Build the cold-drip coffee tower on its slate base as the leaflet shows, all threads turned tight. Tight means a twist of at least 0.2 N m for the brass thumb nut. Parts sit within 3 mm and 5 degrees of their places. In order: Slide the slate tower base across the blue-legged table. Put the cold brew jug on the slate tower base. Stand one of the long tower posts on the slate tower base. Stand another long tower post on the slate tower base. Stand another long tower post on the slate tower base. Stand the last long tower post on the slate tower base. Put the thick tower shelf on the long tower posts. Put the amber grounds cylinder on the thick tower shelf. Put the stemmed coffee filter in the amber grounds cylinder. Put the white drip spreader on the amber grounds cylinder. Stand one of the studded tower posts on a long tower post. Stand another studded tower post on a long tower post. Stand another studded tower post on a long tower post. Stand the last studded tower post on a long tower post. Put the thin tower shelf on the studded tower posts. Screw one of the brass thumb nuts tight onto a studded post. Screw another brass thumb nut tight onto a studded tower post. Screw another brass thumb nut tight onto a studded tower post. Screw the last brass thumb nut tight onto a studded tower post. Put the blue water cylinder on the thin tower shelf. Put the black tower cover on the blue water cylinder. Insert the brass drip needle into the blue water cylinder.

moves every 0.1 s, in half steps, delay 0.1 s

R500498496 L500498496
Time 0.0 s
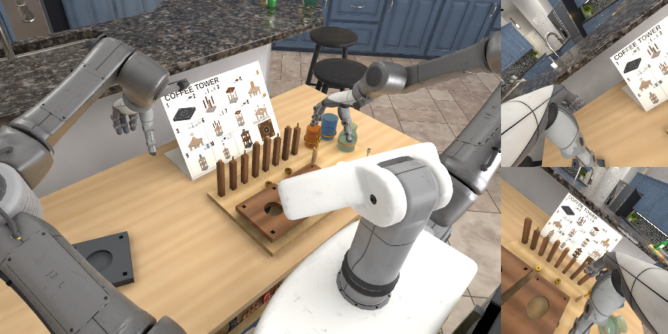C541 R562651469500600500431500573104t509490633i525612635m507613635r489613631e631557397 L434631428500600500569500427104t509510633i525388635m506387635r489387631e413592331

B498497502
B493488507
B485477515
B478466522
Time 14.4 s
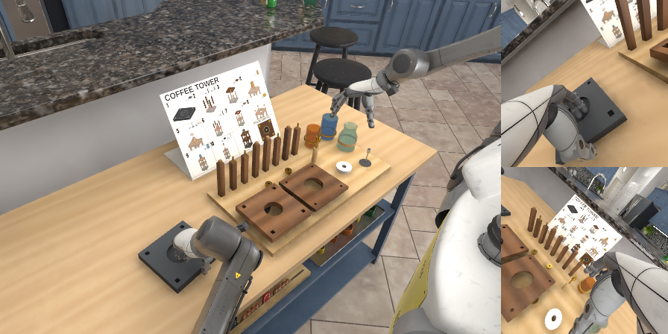C541 R581651485500600500417500556104t509490633i525612635m507613635r489613631e664557430 L467702388500600500574500433061t512487634i526408635m507411635r489455567e473680287

Lr500501504
L500498496i500502500
hold
Lr500500501
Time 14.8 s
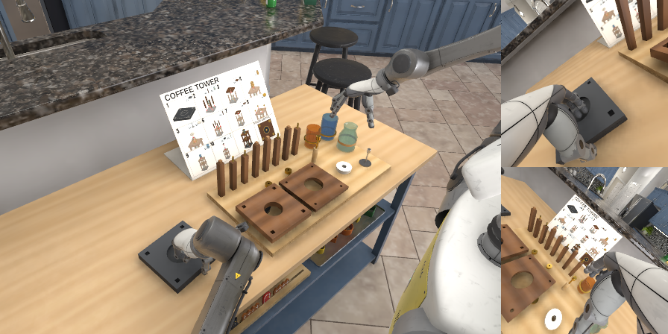C541 R581651485500600500417500556104t509490633i525612635m507613635r489613631e664557430 L467702388500600500574500433060t512487634i526411635m507411635r489456571e473680287

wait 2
R500496496 L500496498
R500488496e496492502 L500490498e496486502
R502478498e496480504 L500478496e496476500
R502468498e496470504 L500468496e500468500
R502460496e498464504 L500460498e500462502
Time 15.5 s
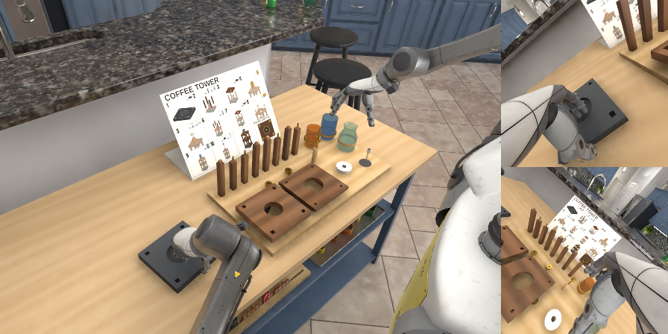C541 R581647485500600500417500556104t509490633i525612635m507613635r489613631e664554430 L467698388500600500574500433060t512487634i526411635m507411635r489456571e472675287

R500452496e498458502 L500452498e498456504
R500446498e498456500 L500446498e498454506
R502448498e498456500 L500450498e498456504
R502452496e498458502 L500454498e500456504
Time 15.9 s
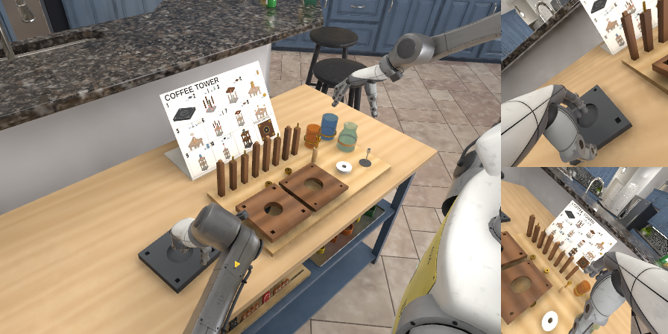C541 R581638485500600500417500556104t509490633i525612635m507613635r489613631e664544429 L467689388500600500574500433060t512487634i526411635m507411635r489456571e472666287

R502456496e498458504 L500456498e500456502
R500454496e496458504 L502456498e500456502
R500456498e496458506 L502458498e500458502
R500456498e496458504 L500456496e500458502
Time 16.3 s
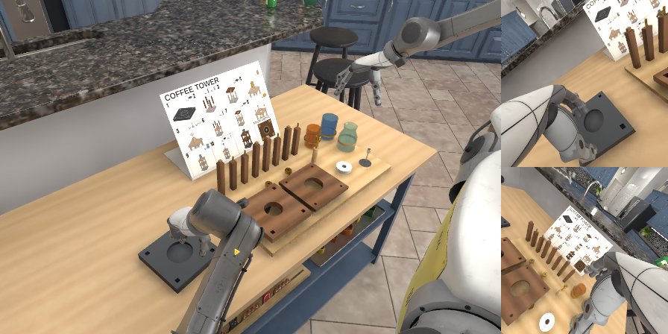C541 R581629485500600500417500556104t509490633i525612635m507613635r489613631e664535429 L467680388500600500574500433060t512487634i526411635m507411635r489456571e472657287

R502458496e498460504 L500458496e500458502
R502456496e498460504 L500456498e500458502
R502456496e498460504 L500458498e500458502
R500454496e496458504 L500456498e500458504
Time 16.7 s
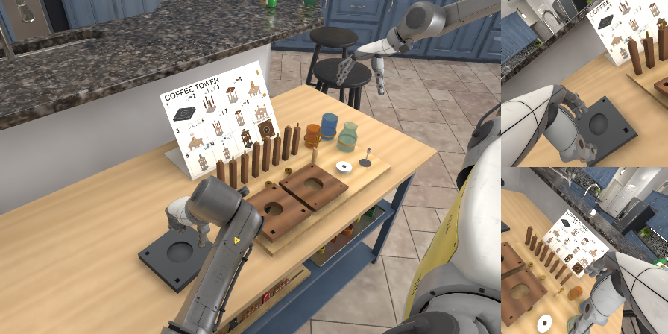C541 R581620485500600500417500556104t509490633i525612635m507613635r489613631e665527429 L467671388500600500574500433060t512487634i526411635m507411635r489456571e472648287

R500456496e496458504 L500458496e500458502
R500456498e496458504 L502456496e500458502
R502456498e498460504 L502456498e500458502
R502456496e498460504 L500456498e500458504
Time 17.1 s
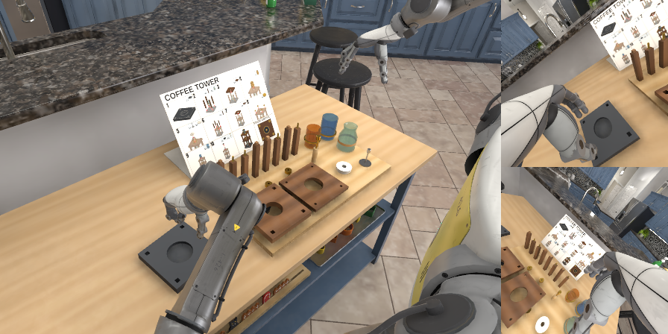C541 R581611485500600500417500556104t509490633i525612635m507613635r489613631e664518429 L467662388500600500574500433060t512487634i526411635m507411635r489456571e472639287

R502458496e498460504 L500458498e500458502
R500460496e496460506 L500460496e500460502
R500458496e496460506 L500460496e500460502
R500456496e496460504 L500458496e500458502
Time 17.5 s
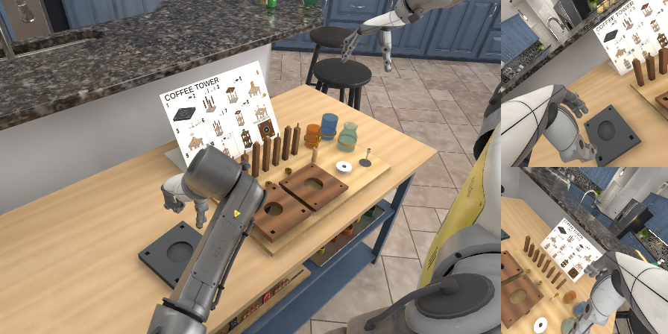C541 R581603485500600500417500556104t509490633i525612635m507613635r489613631e664509429 L467653388500600500574500433060t512487634i526411635m507411635r489456571e472631287

R502456496e498460504 L500458498e500458504
R502460496e498460506 L502460498e502460502
R502466496e496462510 L502466498e504462500
R502474498e496470510 L500476496e502470500
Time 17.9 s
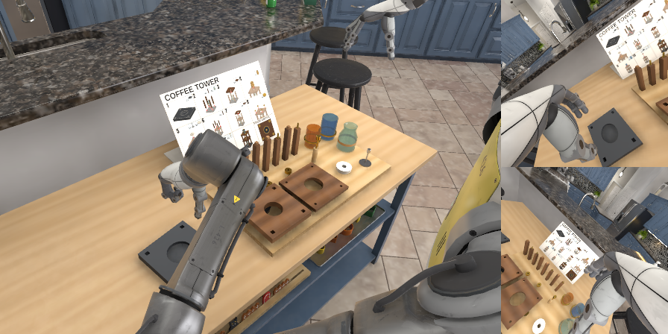C541 R581594485500600500417500556104t509490633i525612635m507613635r489613631e665500429 L467645388500600500574500433060t512487634i526411635m507411635r489456571e472622287

R500486498e496484508 L500486496e500484500
R500494496
hold
hold
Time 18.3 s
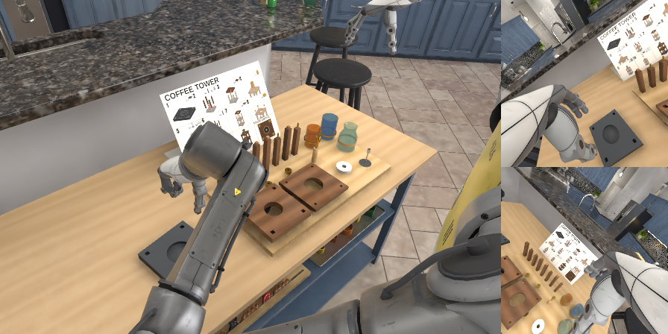C541 R581592485500600500417500556104t509490633i525612635m507613635r489613631e664498430 L467643388500600500574500433060t512487634i526411635m507411635r489456571e473620287

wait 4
Rm500499500
Ri497500500m499484499r500491501
Ri494500500m498457486r499460495
Ri493500499m500442461r500434467
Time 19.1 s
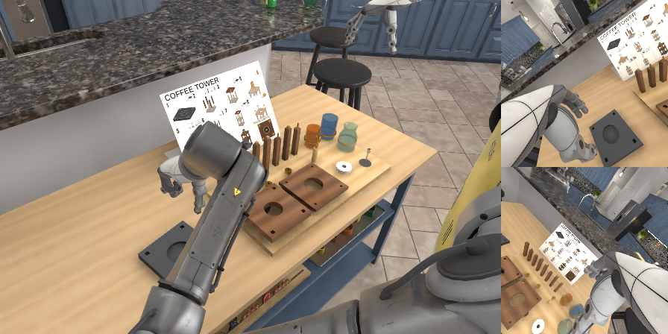C541 R581592485500600500417500556100t509490633i523612635m506601635r489606632e664498430 L467643388500600500574500433060t512487634i526411635m507411635r489456571e472620287

Ri495500499m501456450r500446446
Rm502481463r502475453
Rr501497474
Rm500499495
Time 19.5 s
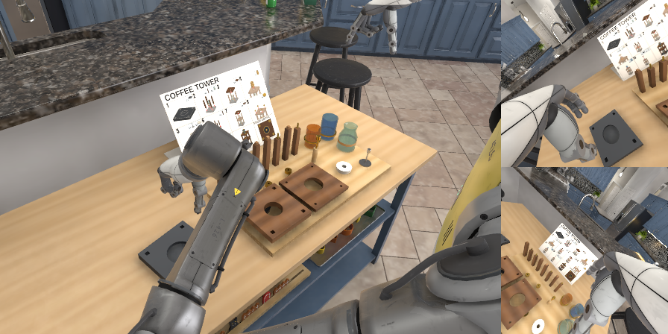C541 R581592485500600500417500556073t509490633i517612634m506548583r489543578e664498430 L467643388500600500574500433060t512487634i526411635m507411635r489456571e472620287

Rr500501496
Rm500500499r500500498
R500498498
R490498500502498504500
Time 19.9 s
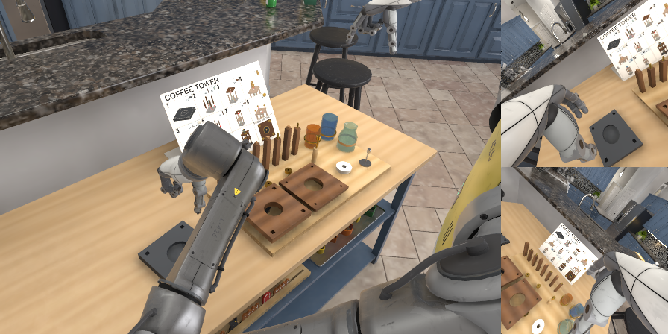C541 R581592485500600500417500556073t509490633i517612634m506547580r489543571e664498430 L467643388500600500574500433060t512487634i526411635m507411635r489456571e472620287

R474498503504496508500
R454500509505492516500e497526534
R436500514509490522500
R421498521513492528500
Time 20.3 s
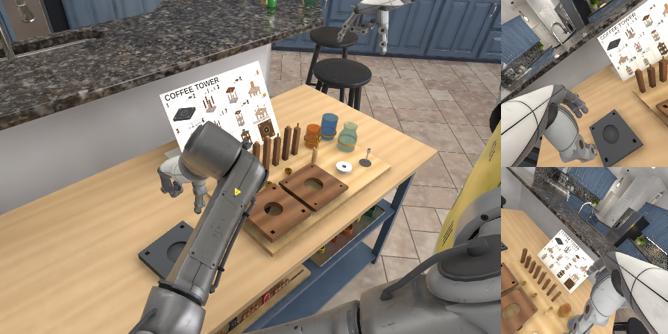C541 R571592488490599503415490552073t509490633i517612634m506547580r489543571e664504436 L467643388500600500574500433060t512487634i526411635m507411635r489456571e472620287

R413494529517494535500
R415492537517500539500
R420492547519508539500e506600570
R434494558519516537500e508616566
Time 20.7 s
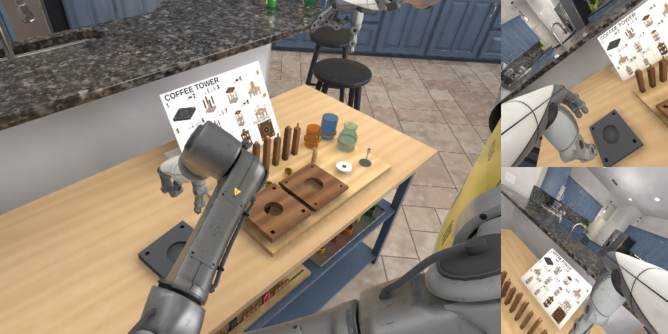C541 R552591497465593514421463548073t509490633i517612634m506547580r489543571e665520450 L467643388500600500574500433060t512487634i526411635m507411635r489456571e472620287

R460504571517528533500
R483516582513536526500
R513534586507544518500e513656540
R541558583502550508500e515662526
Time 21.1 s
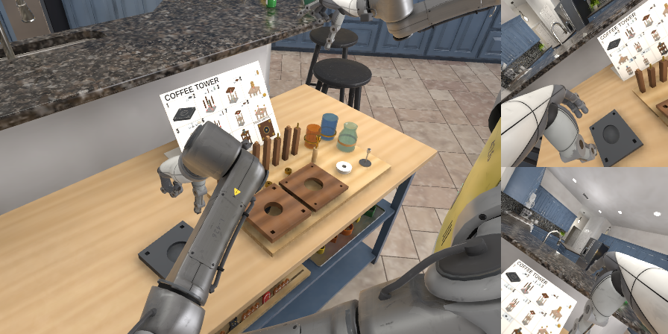C541 R546594515455584531442446561073t509490633i517612634m506547580r489543571e667547460 L467643388500600500574500433060t512487634i526411635m507411635r489456571e472620287

R570582574492552496500e516664511
R588602559484550487500e516658495
R599618537477546481500e511648484
R604626515471540477500e509636474
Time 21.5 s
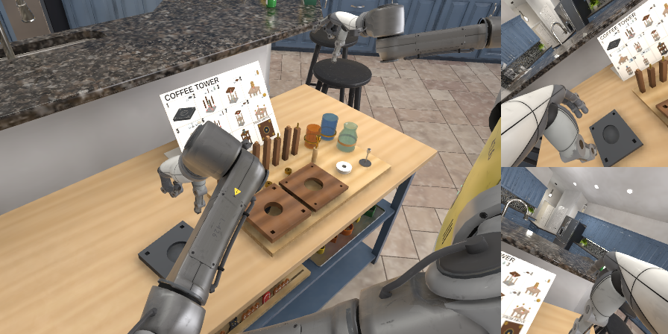C541 R567619529475592532466461586073t509490633i517612634m506547580r489543571e671577459 L467643388500600500574500433060t512487634i526411635m507411635r489456571e473620287

R600626493467532475500e505620470
R593616479465526475500e503602466
R581602469465520477500e501584468
R565584464471512481500e499566472
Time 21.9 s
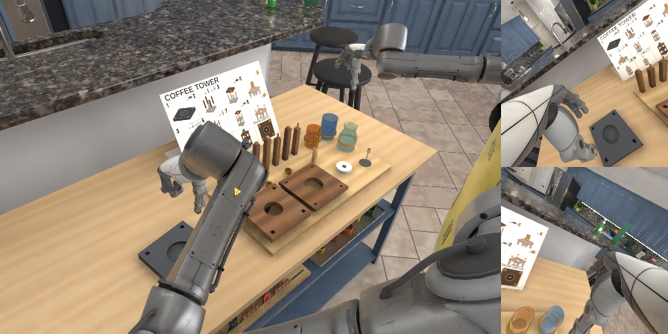C541 R584640525492599513476486596073t509490633i517612634m506547580r489543571e674599452 L467642388500600500574500433060t512487634i526411635m507411635r489456571e472620287

R551564466476508485500e499550478
R533540473482506489500e496532486
R517518485e494516494
hold
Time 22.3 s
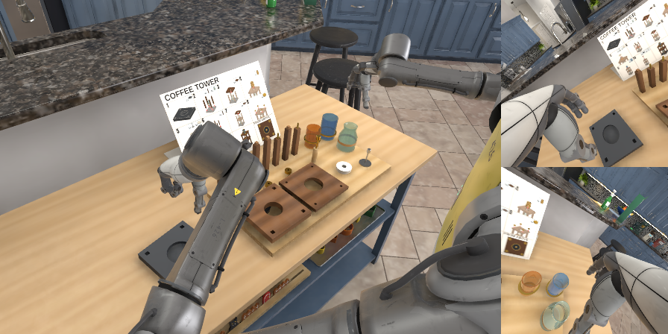C541 R592650519499600500480500598073t509490633i517612634m506547580r489543571e674606447 L467642388500600500574500433060t512487634i526411635m507411635r489456571e472620287

R502498496
hold
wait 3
R500494496
hold
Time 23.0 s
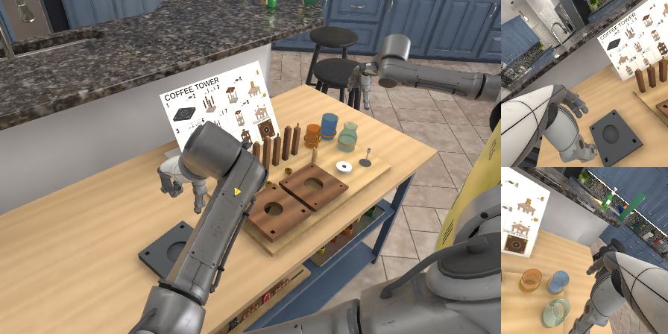C541 R592651519500600500480500598073t509490633i517612634m506547580r489543571e674606447 L467643388500600500574500433060t512487634i526411635m507411635r489456571e473620287

hold
R502496496
hold
Rt500502501i499498501
R500510496t501506501i500491502 L488498492500504500500
R500528496t502509501i500487502 L469498481500510500500
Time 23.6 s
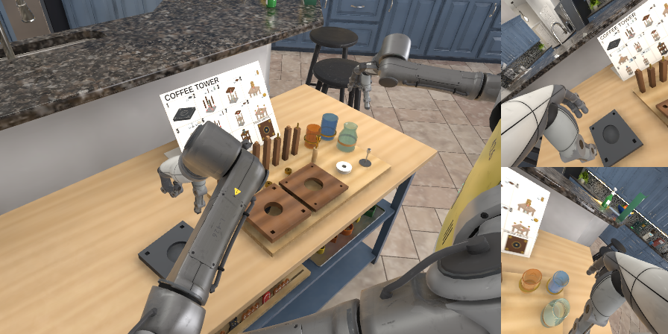C541 R593650519500600500480500598072t509491633i516611634m506547580r489543571e674607447 L467643388500600500574500433060t512487634i526411635m507411635r489456571e472620286

R500548496t502510500i500487500 L443500470500516500500
R500566496i500490500 L423500460500522500500
R500570496i500497500 L411500453500526500500
R500564496t501502499i500496500 L406498451502526500500
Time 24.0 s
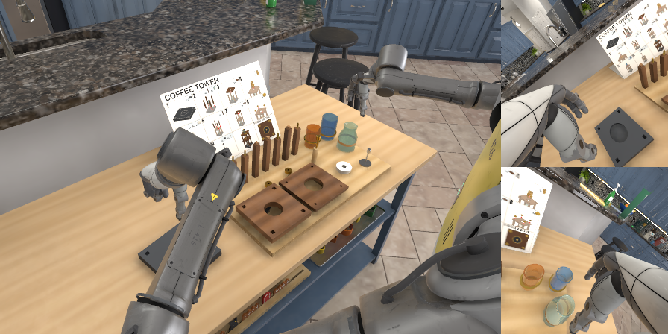C541 R592662519500600500480500598052t511503634i516595636m506547580r489543571e672614444 L454643382500600499565499424060t512487634i526411635m507411635r489456571e469614274

R502548496t501504500i500496500 L404498449502526500500
R502534498t501505500 L404498449502528500500
R502520498t501504500 L404498451502528500500
R500508498t501504500 L405496453502528500500
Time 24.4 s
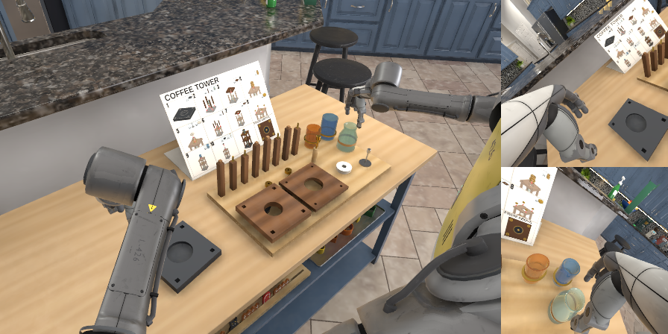C541 R593672519500600500480500598046t511507634i516591636m506547580r489543571e671618442 L434643372500600499548499412060t512487634i526411635m507411635r489456571e465604264

R500500496500500500500t500504500i500496500 L413498455502524500500
Rt501516499i501484498m500500498r500500498 L425498460502520502500
Rt500501500i500501500m501500500r500501500 L443498468500516502500
Rt500498500m500500501r500500501 L461498477500512500500
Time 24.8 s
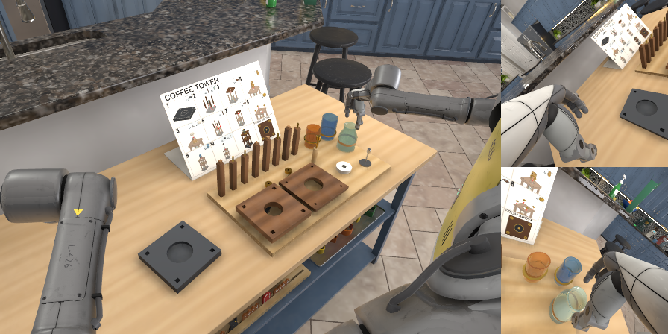C541 R592673519500600500480500598031t513517634i517581635m507547579r489543570e671618442 L416643364500600500532500405060t512487634i526411635m507411635r489456571e463597261

Rm500500501r500500501 L478498487500506500500
L492498494
Rt500499500
hold
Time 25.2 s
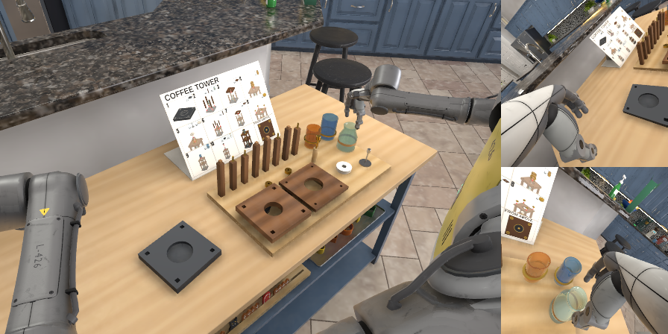C541 R593673519500600500480500598042t512511634i516591636m507547580r489544571e671618442 L412643362500600500528500404060t512487634i526411635m507411635r489456571e462596262

hold
hold
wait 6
R502516500
R502534502i500499500
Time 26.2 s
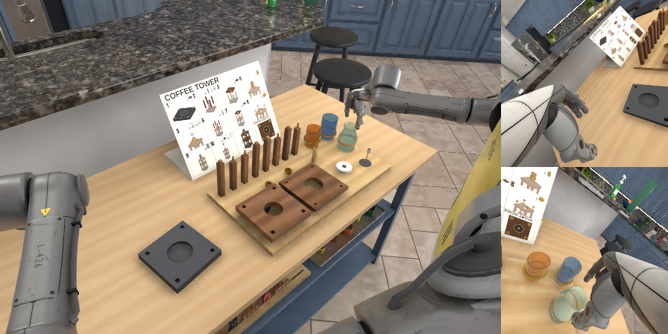C541 R593674519500600500480500598042t512511634i516591636m507547580r489544571e671619442 L412643362500600500528500404060t512487634i526411635m507411635r489456571e462596262

R502540502t501503500i500496500
R502532500
R502518498i500496500
Rt501503500i500495500
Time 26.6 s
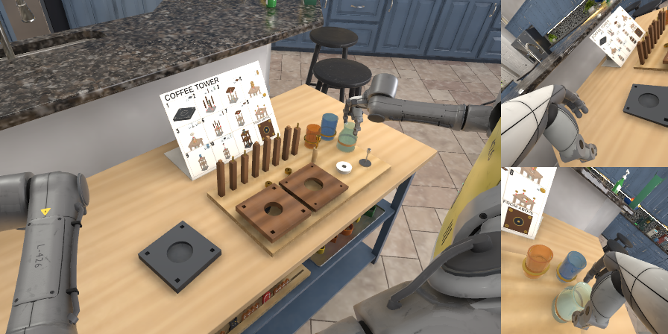C541 R593681519500600500480500598037t513513634i516587636m507547580r489544571e669622440 L412643362500600500528500404060t512487634i526411635m507411635r489456571e462596262

Ri500495499
Ri500495499
Rt501502500i500495500
Rt501503500
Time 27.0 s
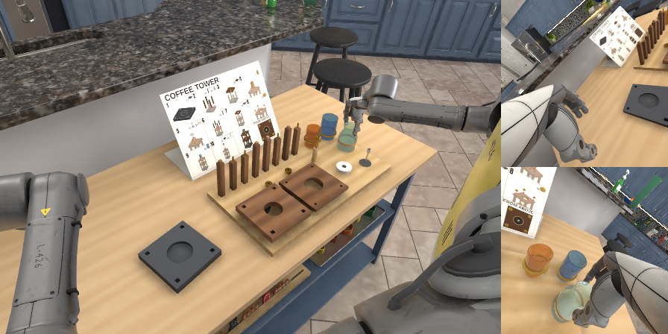C541 R593681519500600500480500598031t513516634i517580635m507547580r489544571e669622440 L412643362500600500528500404060t512487634i526411635m507411635r489456571e462596262

Rt501503500i500496500
Rt501504500i500495500
Rt501504500i499500500
Rt500504500i500496499
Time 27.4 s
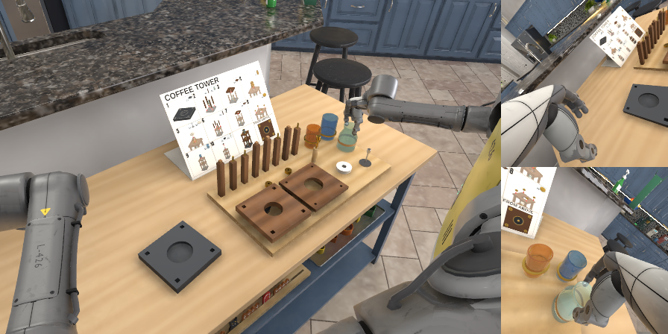C541 R593681519500600500480500598028t513519634i516578636m507547580r489544571e669622440 L412643362500600500528500404060t512487634i526411635m507411635r489456571e462596262

Rt500512498i501487497m500500497r500500497
Rt501519497i503479495
R502494498t501521496i503480495m500500496r500500497
R500474498t502522495i503479494m500500497r500500497e506484512
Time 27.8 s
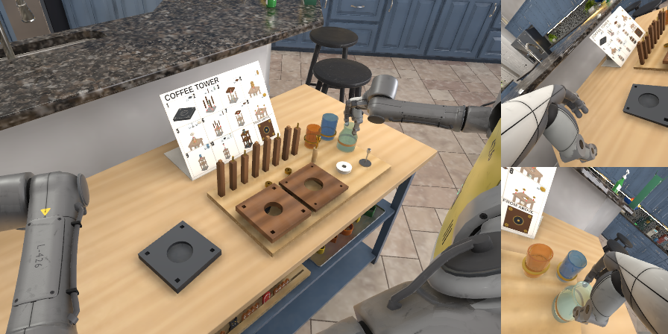C541 R593681519500600500480500598025t514520634i517576635m507547577r489544568e669622440 L412643362500600500528500404060t512487634i526411635m507411635r489456571e462596262

R500448498t501522495m500500497r500500497
R502426498t501522495m500500497r500500497
R500412496t501521495m500500497r500501497
R498404496t501521495m500500497r500501497
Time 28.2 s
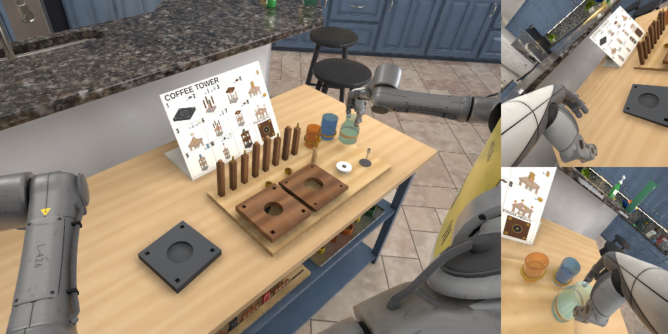C541 R593667519500600500480500598025t514521634i517576635m507547573r489544564e672615443 L412643362500600500528500404060t512487634i526411635m507411635r489456571e462596262

R494406492t501521495m500500497r500501497
R481414481t501521496m500500497
R467426467500498500500t501521496m500501497r500501498e489470526
R451450454500486500500t501521496
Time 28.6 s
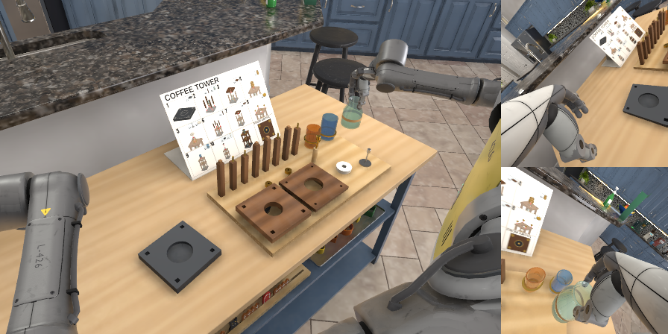C541 R589650516500600501479499598025t514520634i517576635m507548569r489545561e673608448 L412643362500600500528500404060t512487634i526411635m507411635r489456571e462596262

R440474444498476500500t501522495m500501499r500502499
R430492434498472500500t501522495
R422500427500474500500t501522495
R418504423500474500500t501522495
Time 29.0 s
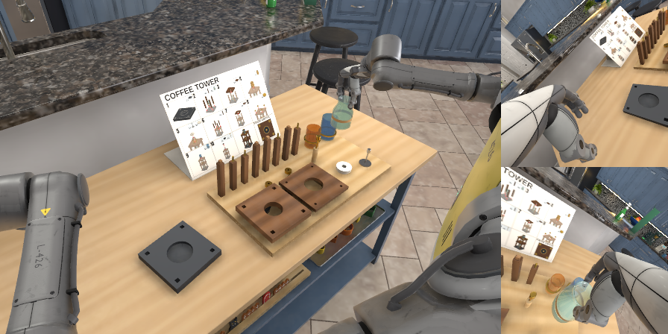C541 R575647503500600501462500593025t514520634i517576635m507549568r489547560e669609450 L412643362500600500528500404060t512487634i526411635m507411635r489456571e462596262

R416504421498474502500t501522495
R416504423498474502500t501522496
R418504423500476502500t501522496e441522516
R418504423500476500500t501522495e437524516
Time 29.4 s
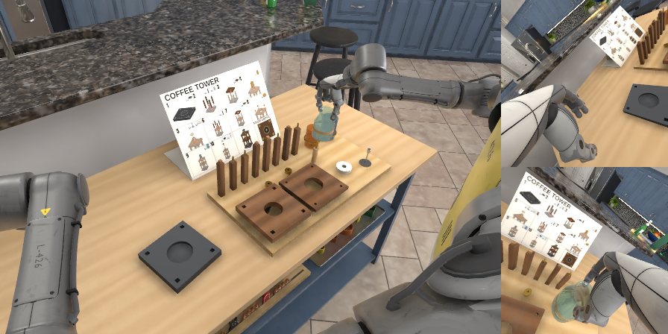C541 R555649485500600501444500583025t514520634i517576635m507549568r489547560e658614453 L412643362500600500528500404060t512487634i526411635m507411635r489456571e462596262

R418504423498474500500t501522495
R416504423498474502500t501522495
R418504423498476502500t501522495
R418504421500476502500t501522495
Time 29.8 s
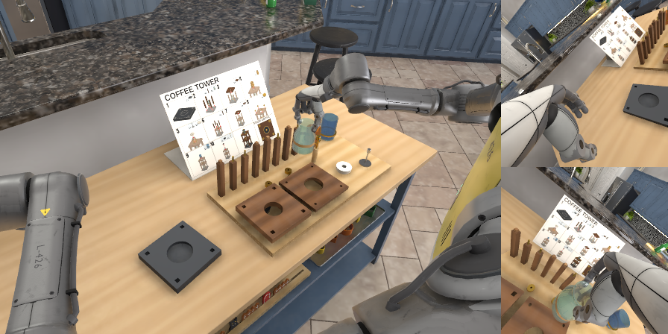C541 R539650471500600500432500573025t514521634i517576635m507549568r489547560e644620455 L412643362500600500528500404060t512487634i526411635m507411635r489456571e462596262

R418502423500476502500t501522495
R418502423500474500500t501522495
R418504423498474500500t501522495
R418506425498476502500t501522495
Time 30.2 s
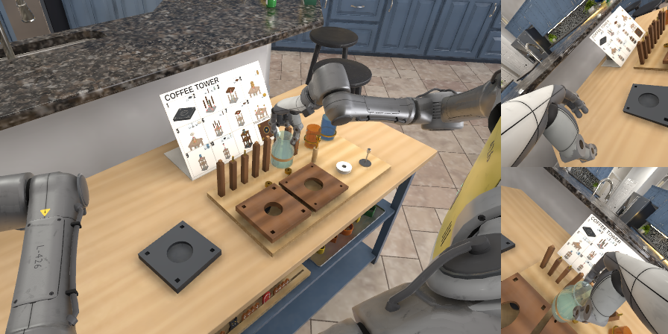C541 R521651455501600501419500559025t514521634i517576635m507549568r489547560e626626454 L412643362500600500528500404060t512487634i526411635m507411635r489456571e462596261

R420504425498476502500t501522495e416512491
R420504423500476502500t502522495e416508489
R418504423500476502500t502522495
R418504425500476502500t502522495
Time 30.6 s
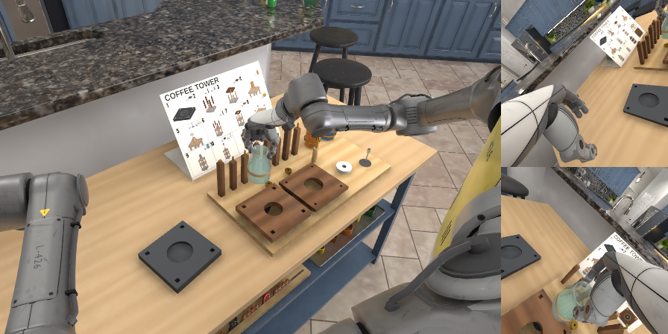C541 R501653437501600500409500542025t514521634i517576635m507549568r489547560e608628452 L412643362500600500528500404060t512487634i526411635m507411635r489456571e462596261

R420502425498474502500t502522495
R420504425498474502500t502522495
R420504425500476500500t502522495
R420504425500476502500t502522495
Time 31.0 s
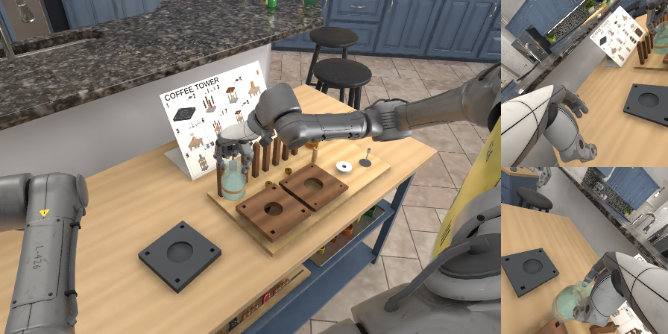C541 R486654424501600500404501527025t514521634i517576635m507549568r489547560e590628446 L412643362500600500528500404060t512487634i526411635m507411635r489456571e462596261

R420504425500476502500t502522495
R420504425498476502500t502522495e419484467
R422504427498474502500t502522495
R432508438498472502500t502522495 L504498500
